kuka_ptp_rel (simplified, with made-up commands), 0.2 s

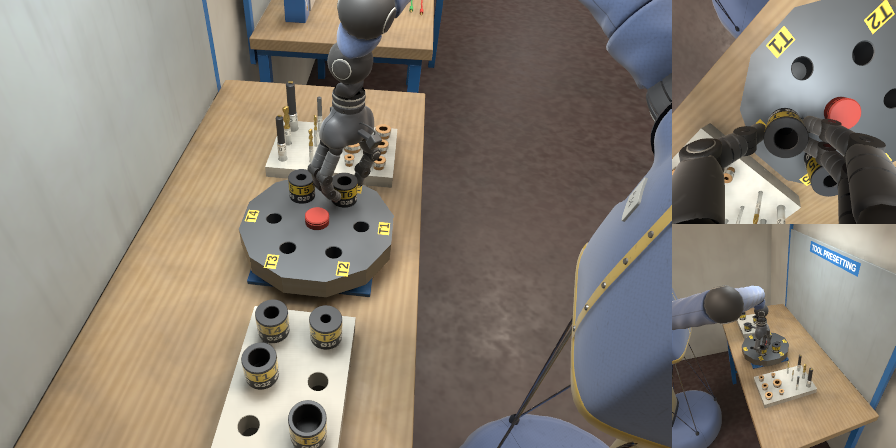R joints 122 37 -120 125 -66 15 119, 631 -162 113, 1 3 -100, 57 82 3, 44, tips 0 -33 176, 15 33 178, -15 33 178. Torso joints 615. Base. Camera 360 629 805, 25 -67 -70, -94 -34 0

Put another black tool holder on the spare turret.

PTP_REL {A1 -0.15, A2 0.02, A3 -0.04, A4 -0.01, A5 0.04, A6 -0.16, A7 -0.04}
GRIP(31.5)
SET_thumb({thumb_x 0.0, thumb_y -18.6, thumb_z 5.5})
SET_index({index_x 0.0, index_y 14.8, index_z 3.6})
SET_middle({middle_x 0.0, middle_y 14.4, middle_z 3.6})
